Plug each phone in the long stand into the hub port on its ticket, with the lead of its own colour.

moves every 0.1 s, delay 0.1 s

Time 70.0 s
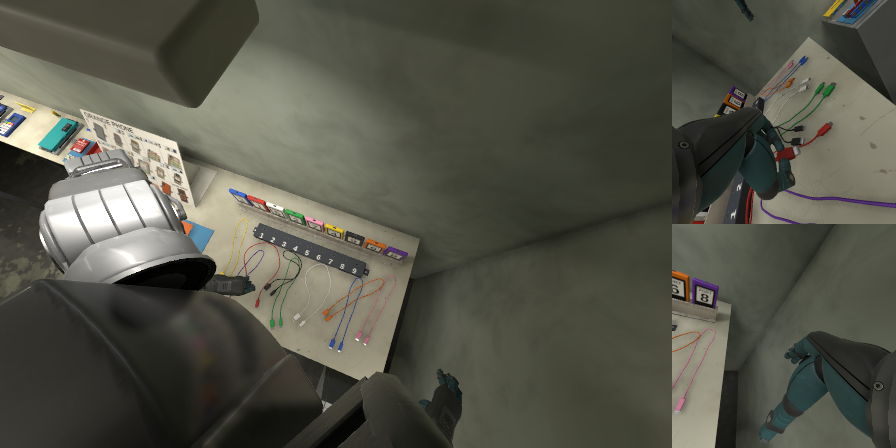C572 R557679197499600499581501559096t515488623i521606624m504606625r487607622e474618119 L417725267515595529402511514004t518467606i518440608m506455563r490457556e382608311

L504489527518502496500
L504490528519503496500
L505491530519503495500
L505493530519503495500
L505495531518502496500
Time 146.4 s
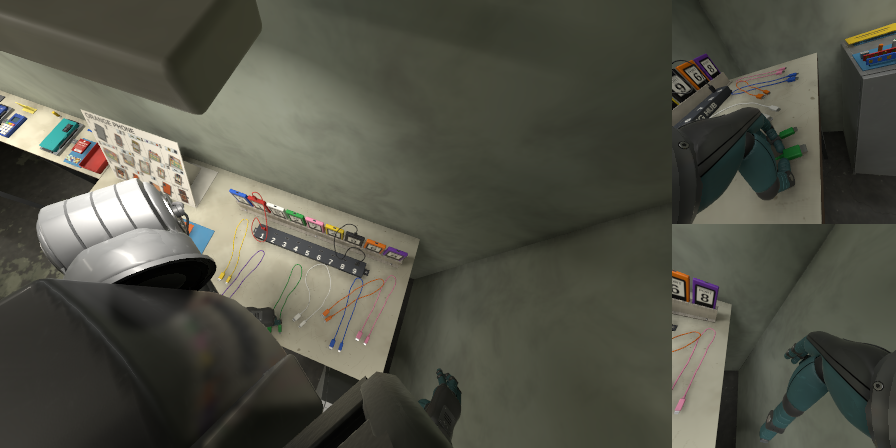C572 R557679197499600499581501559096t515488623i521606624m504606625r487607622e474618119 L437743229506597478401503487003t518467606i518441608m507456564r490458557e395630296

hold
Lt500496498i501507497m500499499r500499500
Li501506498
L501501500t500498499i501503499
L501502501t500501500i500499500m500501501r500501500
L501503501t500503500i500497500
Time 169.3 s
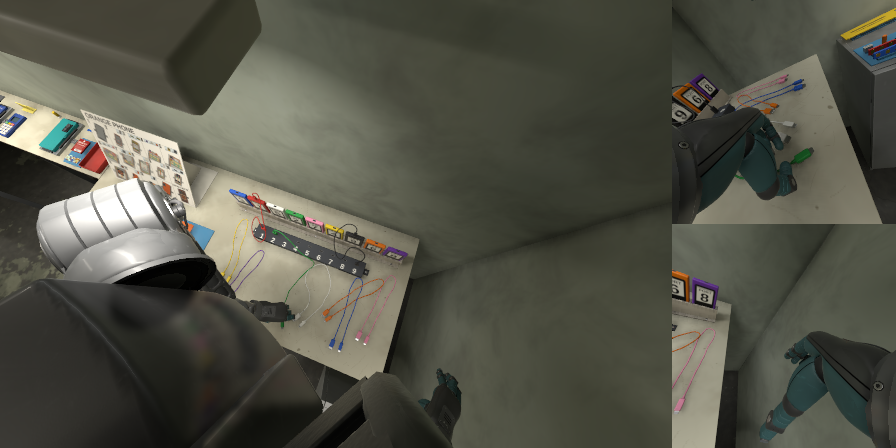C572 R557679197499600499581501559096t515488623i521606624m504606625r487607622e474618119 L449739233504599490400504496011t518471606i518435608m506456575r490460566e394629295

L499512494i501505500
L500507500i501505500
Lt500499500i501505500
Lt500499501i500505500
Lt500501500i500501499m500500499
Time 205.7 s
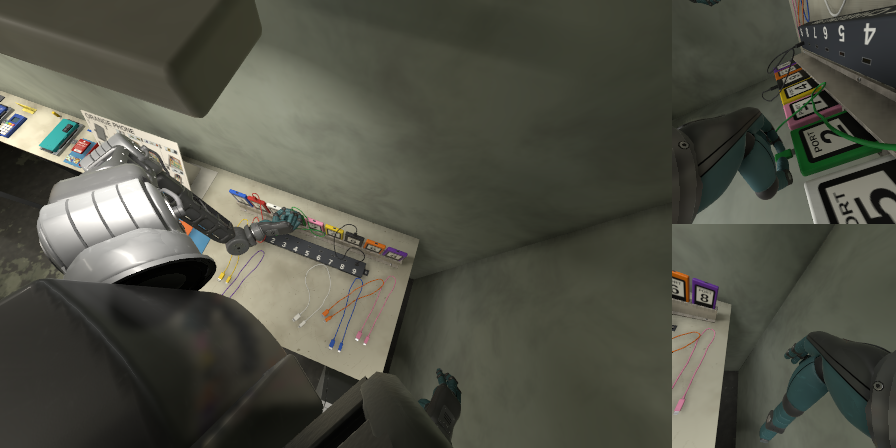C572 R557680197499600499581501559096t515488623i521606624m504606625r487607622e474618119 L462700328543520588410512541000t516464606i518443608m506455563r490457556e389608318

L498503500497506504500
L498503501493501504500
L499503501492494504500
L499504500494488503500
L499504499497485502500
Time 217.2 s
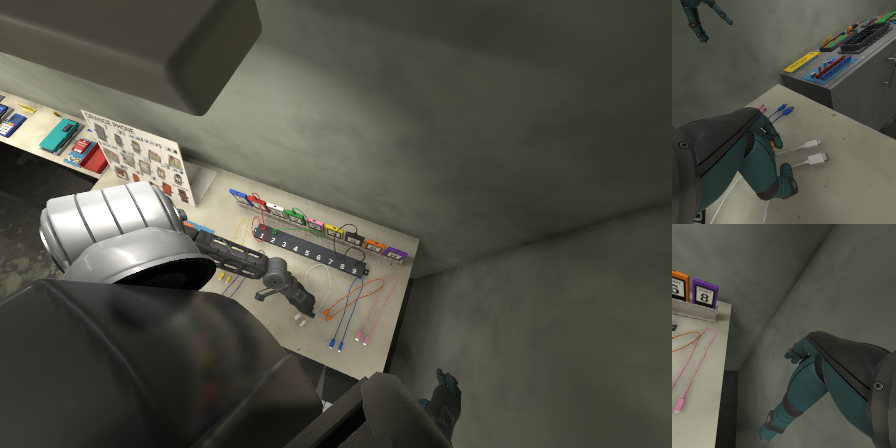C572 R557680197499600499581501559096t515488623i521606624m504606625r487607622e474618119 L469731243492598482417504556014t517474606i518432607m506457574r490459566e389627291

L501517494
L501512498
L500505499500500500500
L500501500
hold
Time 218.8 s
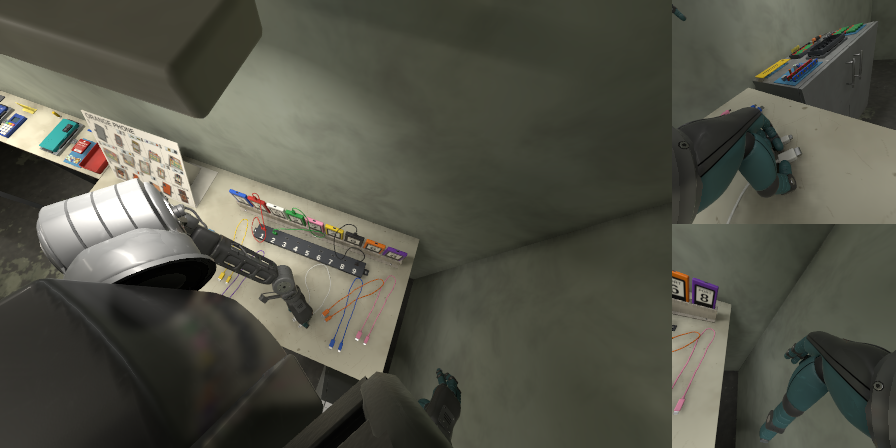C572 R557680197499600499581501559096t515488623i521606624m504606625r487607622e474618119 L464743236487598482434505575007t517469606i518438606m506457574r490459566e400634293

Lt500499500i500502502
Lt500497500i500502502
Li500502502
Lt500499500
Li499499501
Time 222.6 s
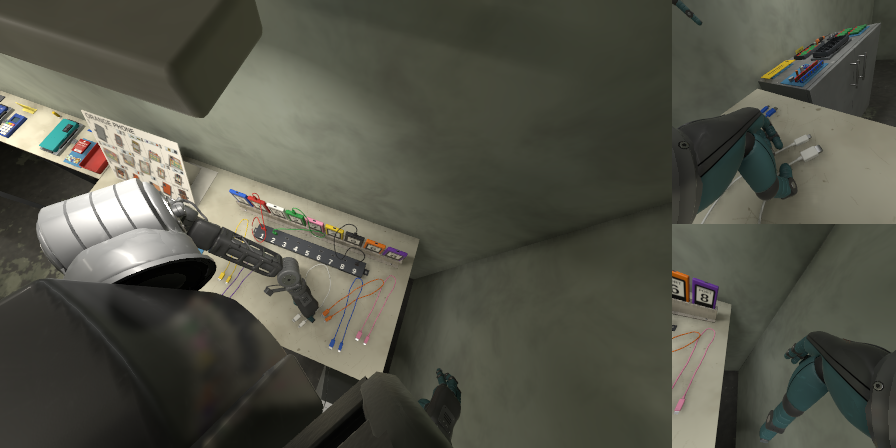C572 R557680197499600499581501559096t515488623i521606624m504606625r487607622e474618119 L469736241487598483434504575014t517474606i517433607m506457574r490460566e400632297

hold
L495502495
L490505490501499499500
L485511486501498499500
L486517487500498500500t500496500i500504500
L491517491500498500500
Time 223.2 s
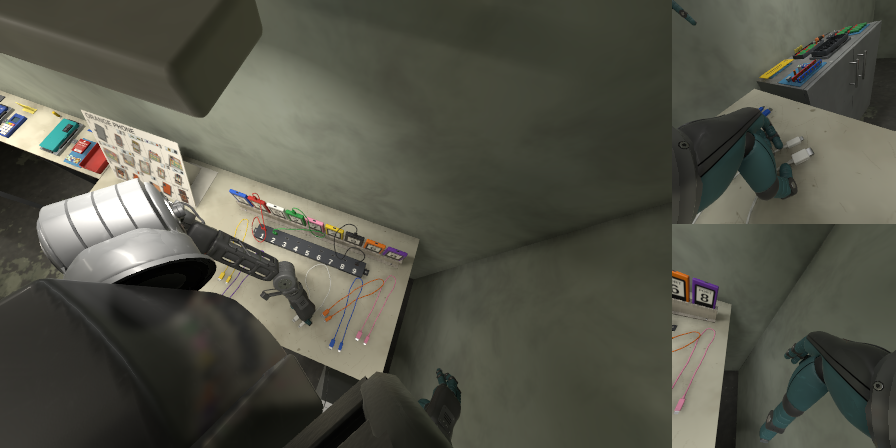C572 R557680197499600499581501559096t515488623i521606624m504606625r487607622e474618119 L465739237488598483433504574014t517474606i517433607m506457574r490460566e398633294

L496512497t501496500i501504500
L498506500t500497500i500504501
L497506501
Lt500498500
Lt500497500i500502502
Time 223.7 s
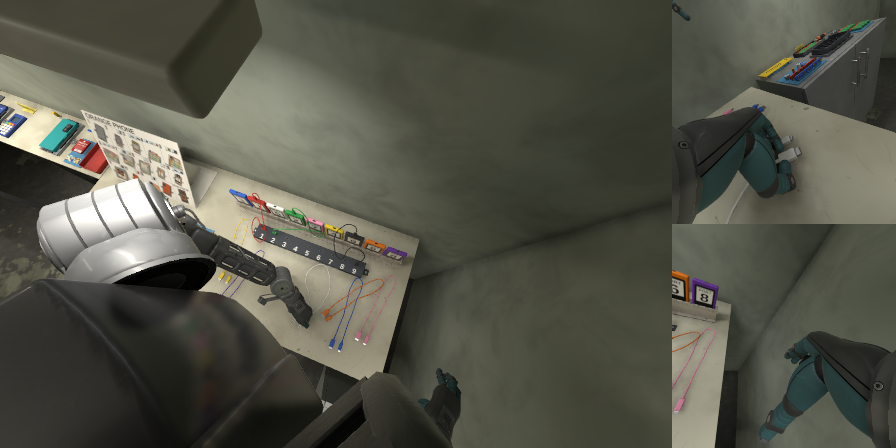C572 R557680197499600499581501559096t515488623i521606624m504606625r487607622e474618119 L464743235489598482431505572005t517469606i518440606m506457574r490460566e399634293

Lt500501500i499498502
Lt501499499i500500501m500500499r500500499
Lt501497498i500503500m500500497r500500497
Lt501496498
Li500504500m500500497r500500497
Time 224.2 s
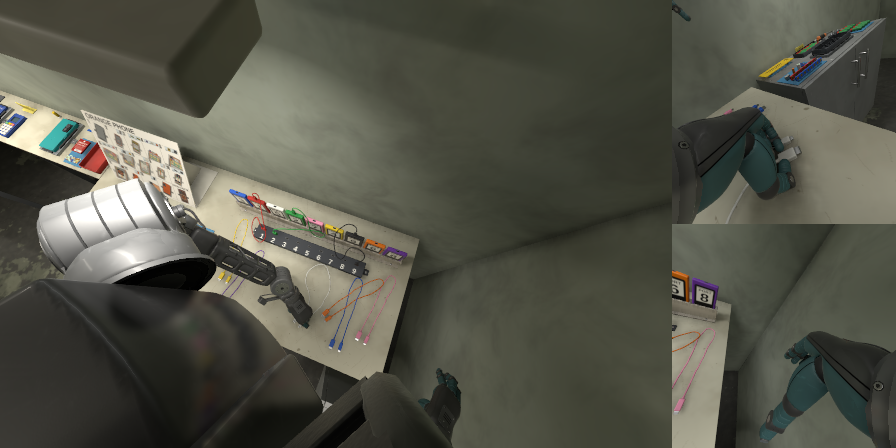C572 R557680197499600499581501559096t515488623i521606624m504606625r487607622e474618119 L464743235489598482431506573004t518467606i518440605m506457573r490460564e399634293

Lt500496498m500500497r500500497
L496505502t500497499i500503500r500500498
L496503502t500499500i500501500m500500501r500500501
L496502502t500501500i500499500
L497501501t500504500i500497500
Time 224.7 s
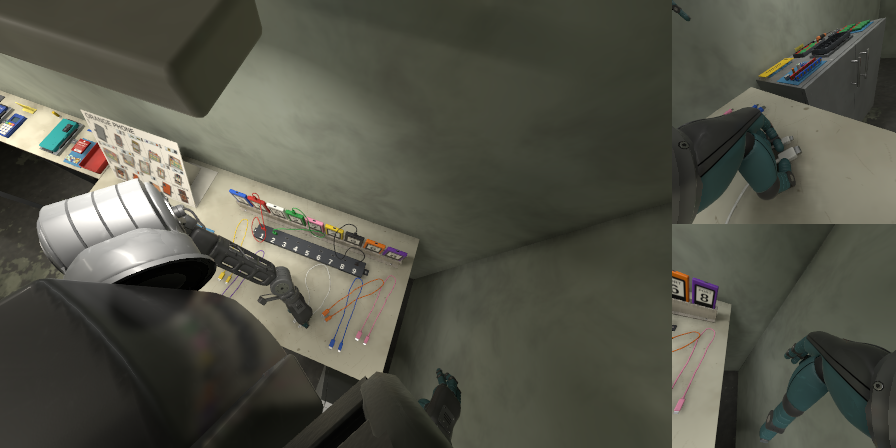C572 R557680197499600499581501559096t515488623i521606624m504606625r487607622e474618119 L464742236489598483431505573004t518467606i518439606m506457570r490460562e399633293

Lt500506500i500495500
L500495500t500507501i499493501m500500502r500500502
L500490501t499504500i498492502
L500492501t499502500i499496502m500500502r500500502
L500497501
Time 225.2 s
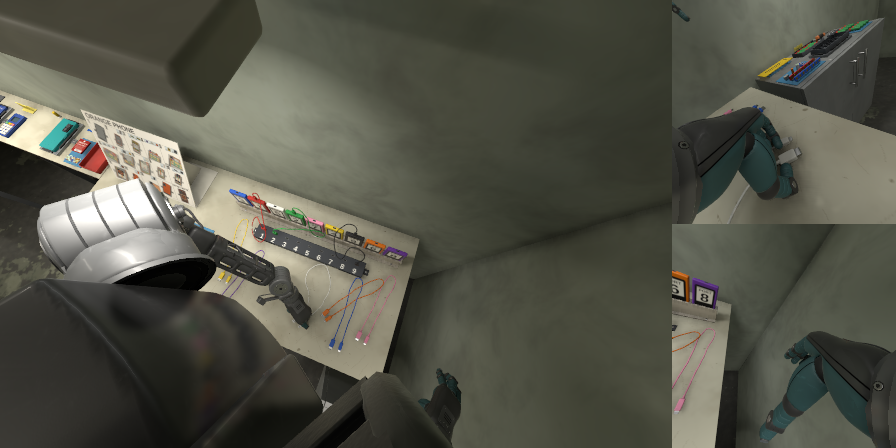C572 R557680197499600499581501559096t515488623i521606624m504606625r487607622e474618119 L463740236488598483432504573016t518475606i517431607m506457573r490460565e397632293

Lm500500501r500500501
Li500501500
Li500500501
L500501501500497500500t500497500i500502500m500500499r500500499
L500501502500492500500t500500501i499500500m500500501r500500501
L499502502499487501500t500498500i500503499m500499500r500500499
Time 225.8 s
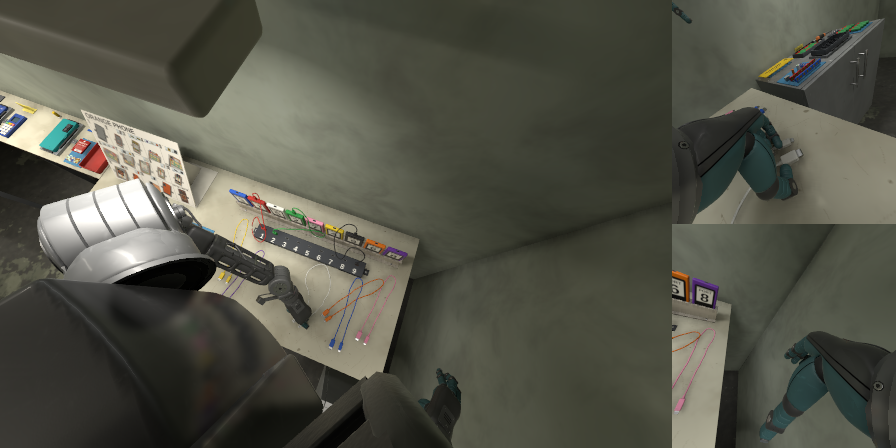C572 R557680197499600499581501559096t515488623i521606624m504606625r487607622e474618119 L464740236489598483430504571014t517474606i517432608m506457573r490460566e396632293

L500503502499484500500t500501500i500501500m500500501r500500501
L501505503500482500500
L500506502500483500500
L500507501500489500500
L499508502
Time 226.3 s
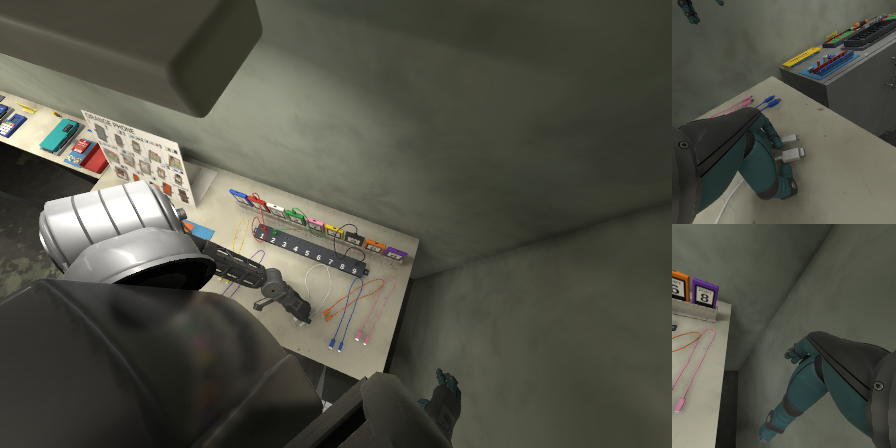C572 R557680197499600499581501559096t515488623i521606624m504606625r487607622e474618119 L464742237493598479413504548014t517474606i517433608m506457574r490460566e392631287

L497505501500499500500t500499500
L493503500500501500500
L493502498500508500500e503501506
L496502498500514500500i500499500e509503510
L498501498500512500500t501503502e509503509
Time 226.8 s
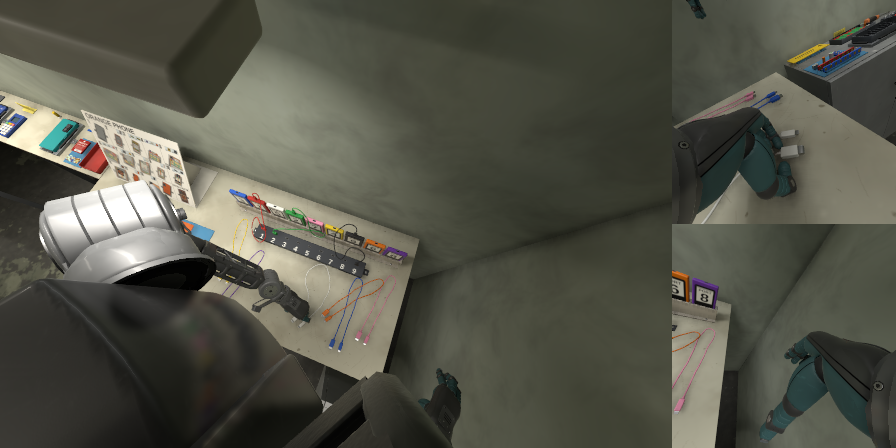C572 R557680197499600499581501559096t515488623i521606624m504606625r487607622e474618119 L462743237492598480415504552011t517471605i517433608m506457574r490460566e394631290

Lt501503503
Lt500504503
Lt500498502i500505500
Lt500497501
hold
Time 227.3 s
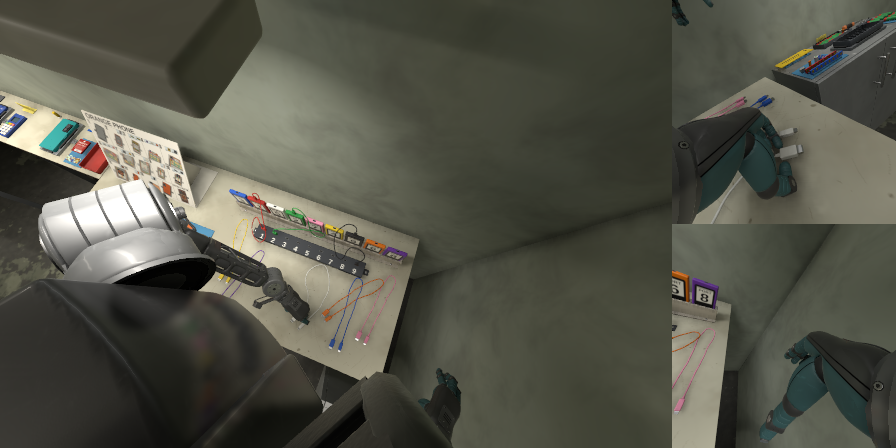C572 R557680197499600499581501559096t515488623i521606624m504606625r487607622e474618119 L462743237491598480419504558010t517471606i517434608m506457574r490460566e395631291

Lt500498501i500505500
Li500505500
Lt500498501i500505500
Lt500501501i500501500
Lt501499500i501502499m500500499r500500499
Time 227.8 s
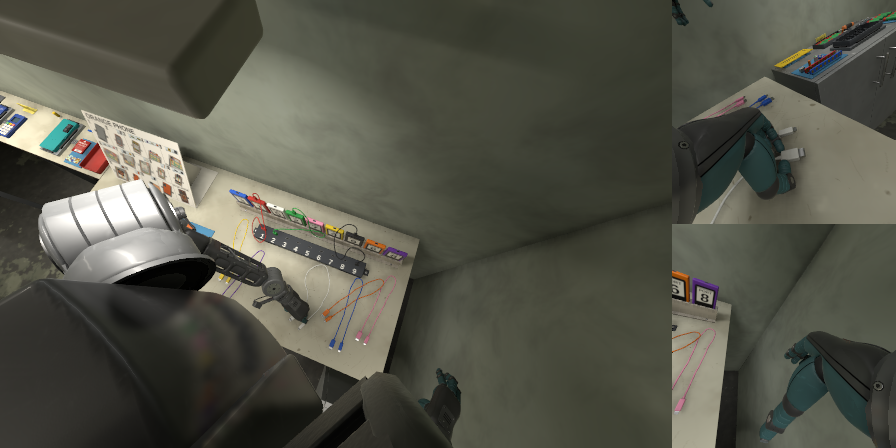C572 R557680197499600499581501559096t515488623i521606624m504606625r487607622e474618119 L462743237491598480419504558005t517469606i518440608m506457574r490460566e395631291

Lt501497498i501504497m500500497r500500497
Lt501496498
Lt500495499i501506498m500500497r500500497
Lm500500497r500500497
Li501506498m500500497r500500497
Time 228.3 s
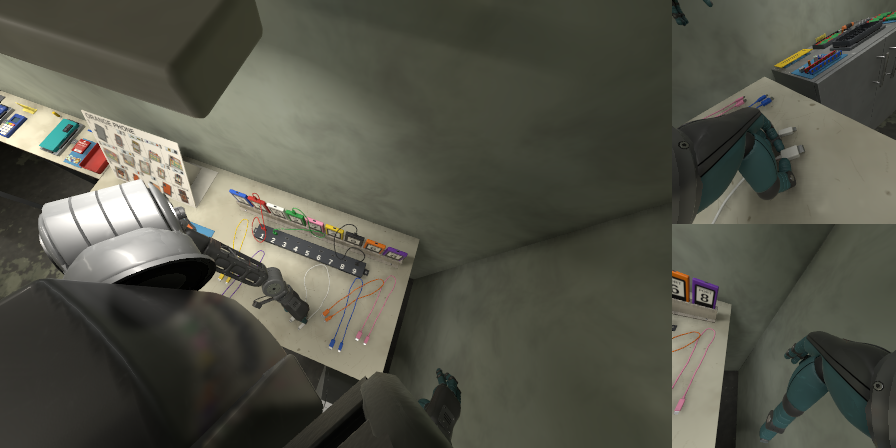C572 R557680197499600499581501559096t515488623i521606624m504606625r487607622e474618119 L462743237491598480419504558004t518467605i519440608m507457570r490460562e395631291

Lm500500497r500500497
hold
Lm500500497r500499497
hold
Lm500500497r500499498
hold
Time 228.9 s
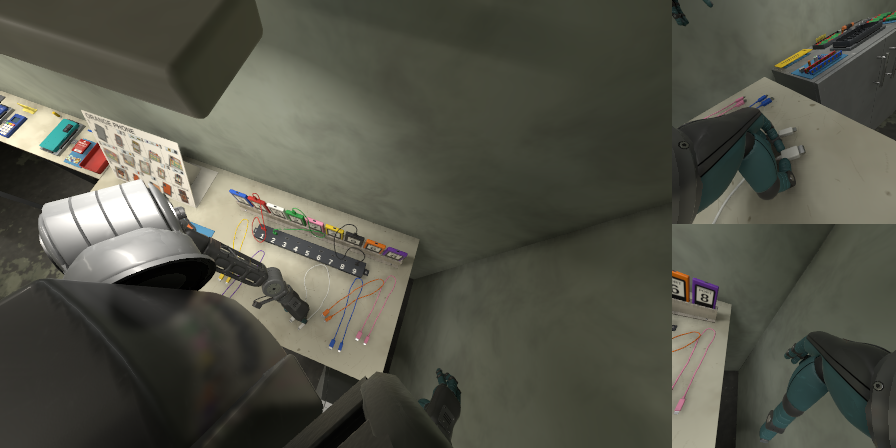C572 R557680197499600499581501559096t515488623i521606624m504606625r487607622e474618119 L462743237491598480419504558003t518467606i518440608m507457565r490459558e395631291

Lm500499498r500499498
hold
L500500500
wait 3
L500501499t500497498m500499499r500499500
L500502499t500499499i500502499
Lt500501500i500499500m500501500r500501500
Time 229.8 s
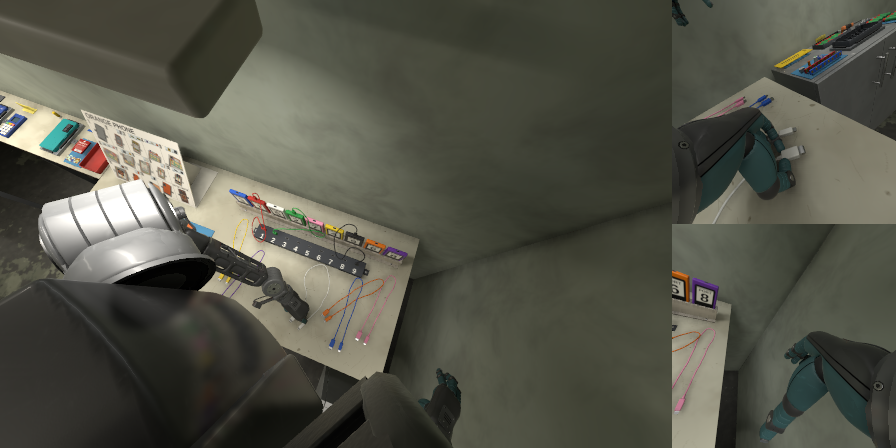C572 R557680197499600499581501559096t515488623i521606624m504606625r487607622e474618119 L462743237491598480419504559004t518467606i518440608m507455563r490457556e395631291

Lt500503500i500497500m500501501r500501500
L498502496t500506502i500495500
L496503494t500500501i500501500m500501511r500502510
L495503495t500496500i500505499m500501509r500501509
Lt501493500i501508498m500500504r500500504
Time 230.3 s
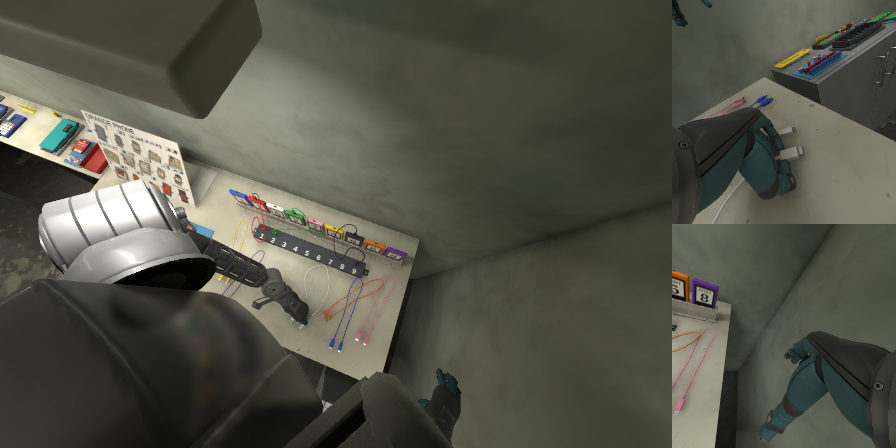C572 R557680197499600499581501559096t515488623i521606624m504606625r487607622e474618119 L461744236491598480419504559006t517468605i518438607m507457569r490460561e395632290

Lm500500497r500500497
Lr500500497
Lm500500497r500500497
Lm500500497r500499497
hold
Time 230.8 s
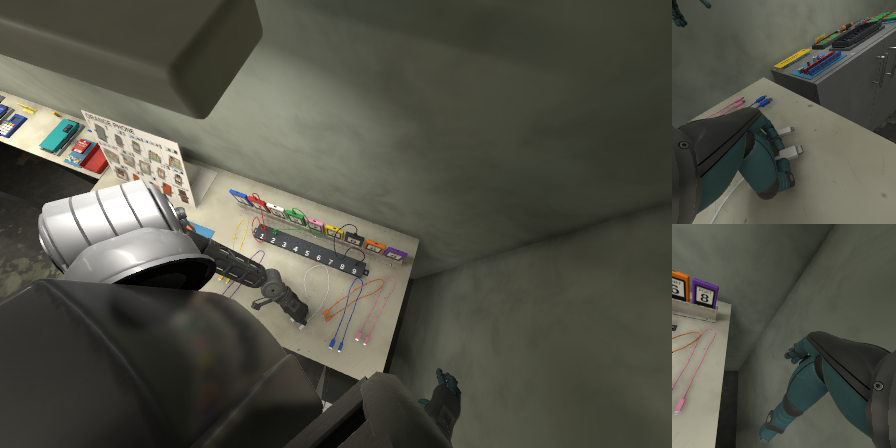C572 R557680197499600499581501559096t515488623i521606624m504606625r487607622e474618119 L461744236491598480419504558003t518466605i518439608m507457568r490459560e395631290

Lt500496499m500500497r500499498
hold
Lm500499498r500499498
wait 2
L498497498t501492497i501509495m500499500
L498492499501501500500t501487494i502514492r500500501
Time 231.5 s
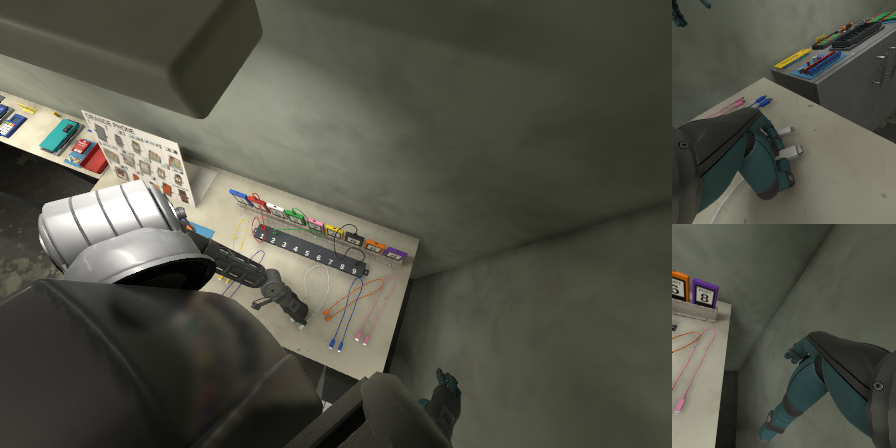C572 R557680197499600499581501559096t515488623i521606624m504606625r487607622e474618119 L461744236491598480419504558004t517466605i518439608m507456564r490458556e394631290

L499487500504504498500t501488494i502513493m500499499r500499500
L500486502507507496500t501492497i502509496
L500485503510509493500t501494498i502507497
L500485505512510491500
L500484508513510490500i501507496
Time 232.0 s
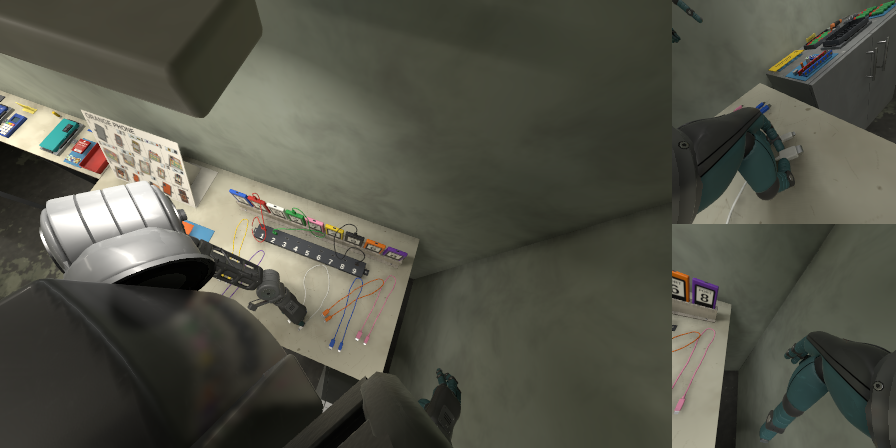C572 R557680197499600499581501559096t515488623i521606624m504606625r487607622e474618119 L461737237497600492426503567004t518466606i519439608m507455563r490457556e387627287

L501484510513509489500
L501484512513509488500
L500485514513508487500
L501486517512507487500
L501486519512505486500
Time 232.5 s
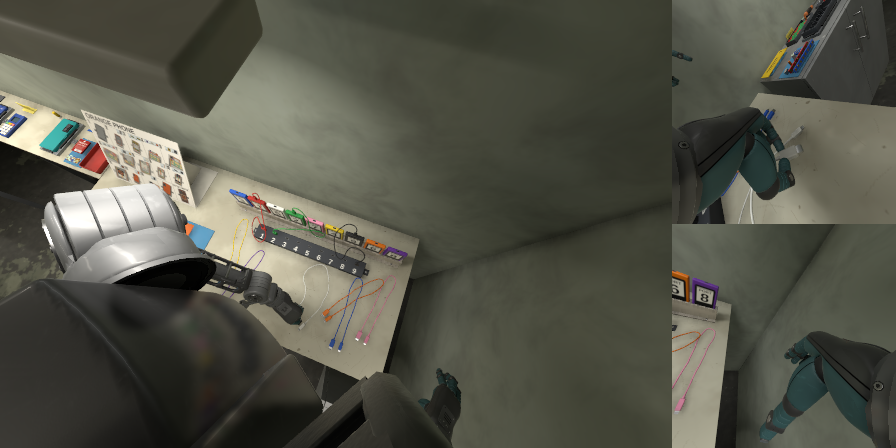C572 R557680197499600499581501559096t515488623i521606624m504606625r487607622e474618119 L462729244518597514437501578004t518466606i518440608m507455563r490457556e379620286

L502487522512504485500
L501488523512503485500t500493497
L503489527512501484500t500494497
L504490528511499484500
L503491529511497484500
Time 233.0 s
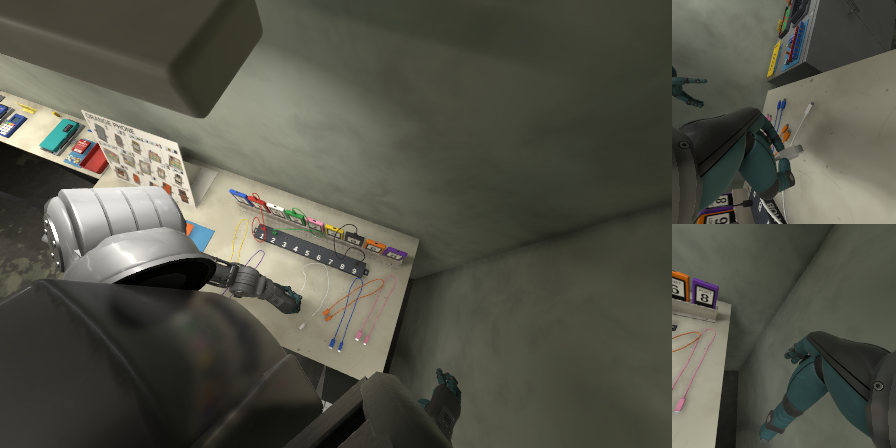C572 R557680197499600499581501559096t515488623i521606624m504606625r487607622e474618119 L465722257544584532441500581004t518466606i518439608m507455563r490457556e373613284

L504493530511495485500
L504495529510493485500t500493497
L505497529510492485500t500494497e500504482
L506498529510490486500e503508479
L506499528510488488500e506511476
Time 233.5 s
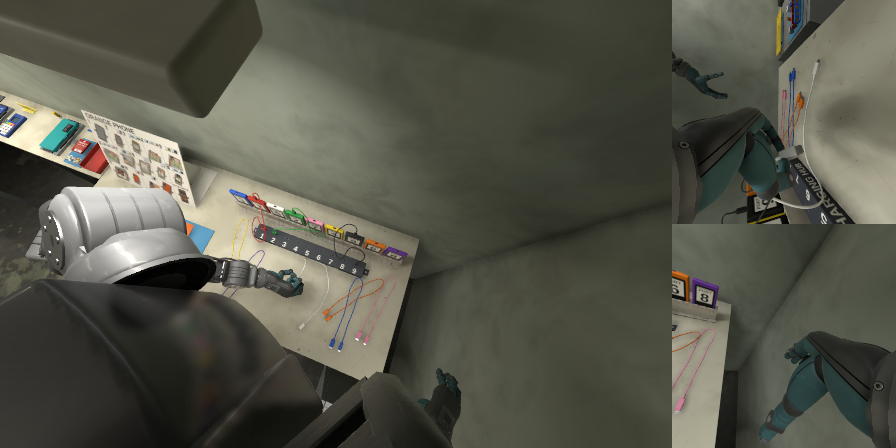C572 R557680197499600499581501559096t515488623i521606624m504606625r487607622e474618119 L467718273559563551433503574004t517466606i518440608m507455563r490457556e372614276

L506501526510487489500t500493497e509513473
L506502525510487489500e513516472
L507503524510486490500
L507504522509485491500t500494497
L507505521509485492500t501492497i502508496
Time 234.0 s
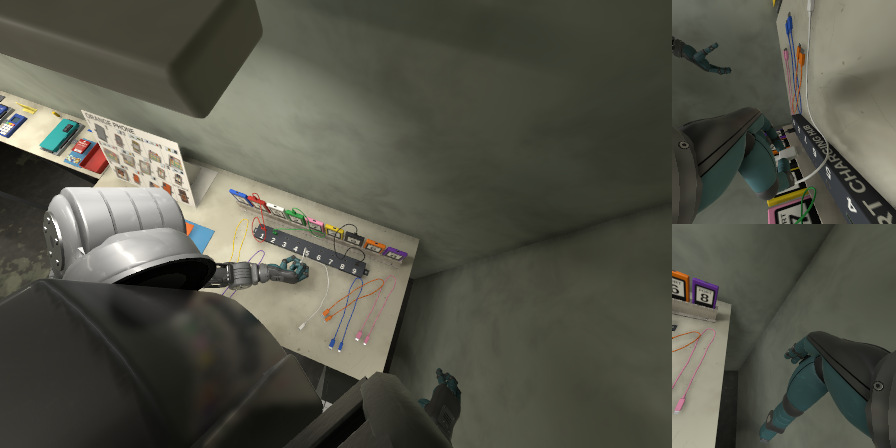C572 R557680197499600499581501559096t515488623i521606624m504606625r487607622e474618119 L471718288555540573418507557004t517466606i518439608m507455563r490457556e379622262

L506507520509485493500t501493497
L507509523508487495500t501494497i501507496
L508511526505491497500t501493496i501508495
L507511525503495499500t500491496i501510495
L505510519t500494497i501507496
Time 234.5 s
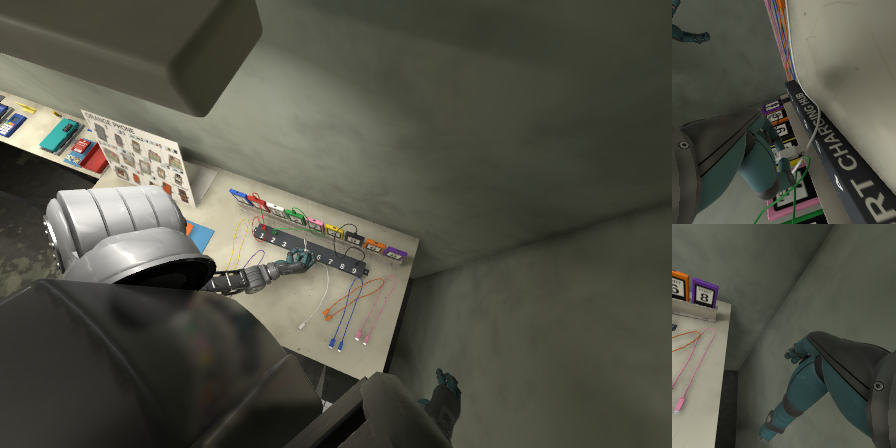C572 R557680197499600499581501559096t515488623i521606624m504606625r487607622e474618120 L474722300541526588409509540004t518466605i518440608m507455563r490457556e391631257

L503507510
L501503505
hold
hold
hold
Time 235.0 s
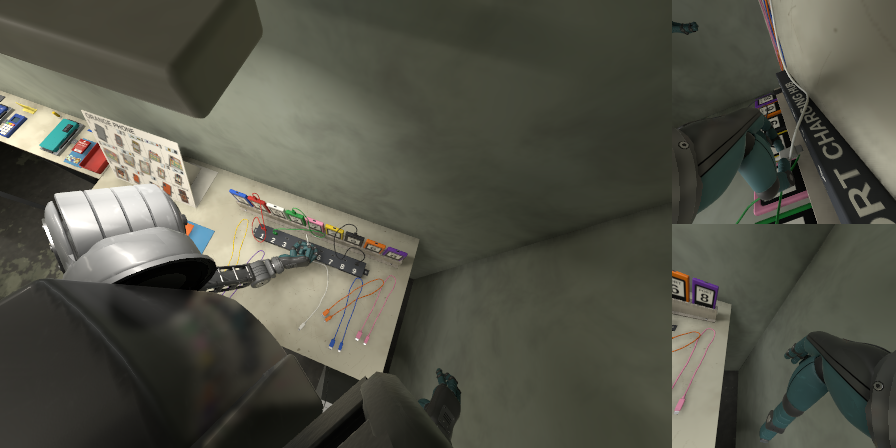C572 R557680197499600499581501559096t515488623i521606624m504606625r487607622e474618119 L475724304540525588408508539004t517466605i518439608m507455563r490457556e393633258

L500502501501502500500
L500505501502503501500
L500506501
L500506499501501500500
L500505499
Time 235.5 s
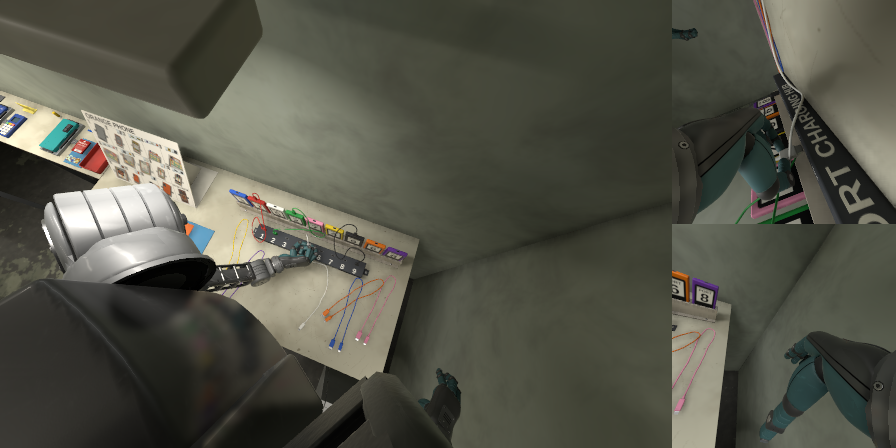C572 R557680197499600499581501559096t515488623i521606624m504606625r487607622e474618119 L475726304542524588409507542004t517466605i518439608m507455563r490457556e394634260

L499505500
L499504499t502492497i502509496
Lt502490496i502511494
Lt502489495i502512493
Lt503487494i503514493
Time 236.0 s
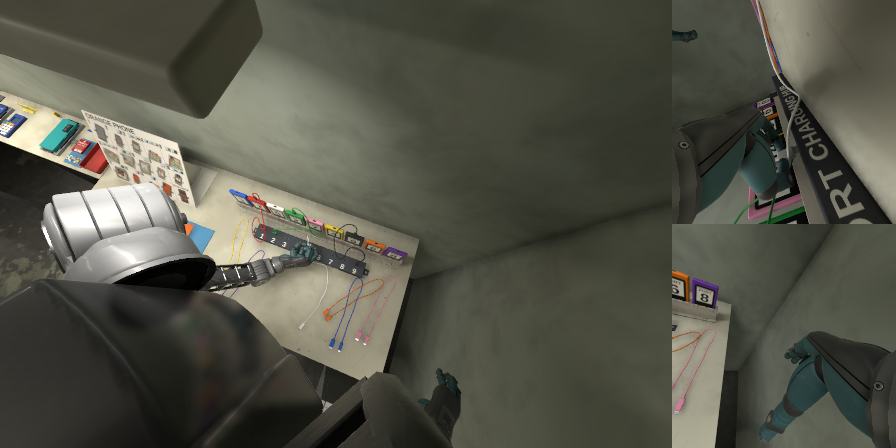C572 R557680197499600499581501559096t515488623i521606624m504606625r487607622e474618119 L475727304543523588410507542004t516466606i518439608m507455563r490457556e395635260

Lt503485493i503515492
Li503516491
Lt503485492
Lt503485492
Lt503486493i503514492
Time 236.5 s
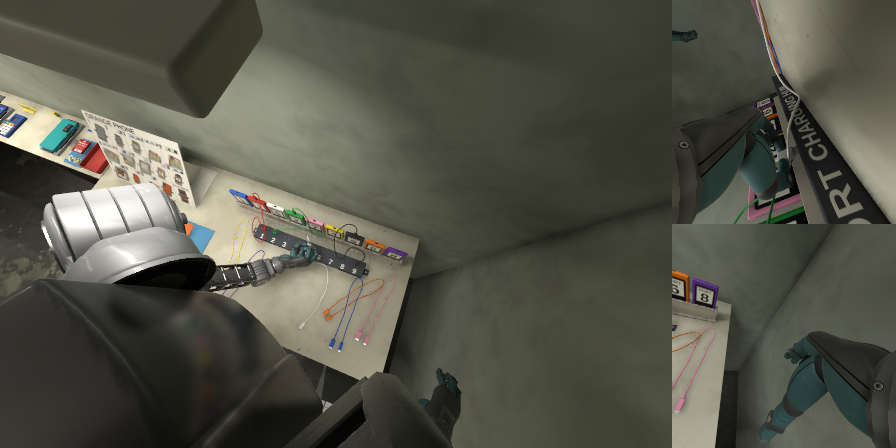C572 R557680197499600499581501559096t515488623i521606624m504606625r487607622e474618119 L475727304542523588410507542004t516466606i518440609m507455563r490457556e395635260

Lt503485492i503515491
L499503499t504479487i504521486
L497505499499500500500t504478486i500522484
L496507499498499500500i501522484
L496506500497497500500i504523483
